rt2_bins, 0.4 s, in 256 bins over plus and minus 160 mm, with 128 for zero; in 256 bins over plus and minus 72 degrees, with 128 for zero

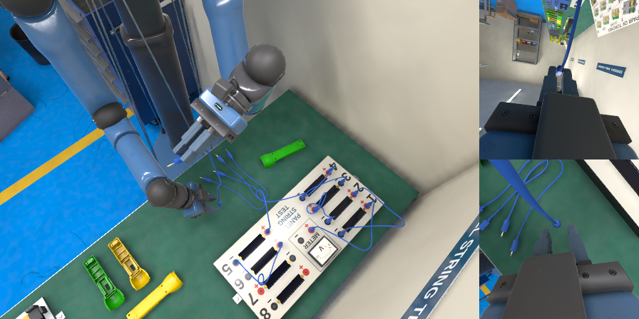R 508 37 87, 6 53 -85, 99 -11 0, 30. L 531 14 508, 37 -85 -37, 92 40 0, 12. Base. Camera 809 32 1011, -41 14 -90, 32 95 -1

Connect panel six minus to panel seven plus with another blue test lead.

0 129 136 126 128 128 128 196 128 128 128 128 128 128 255 128 128 128
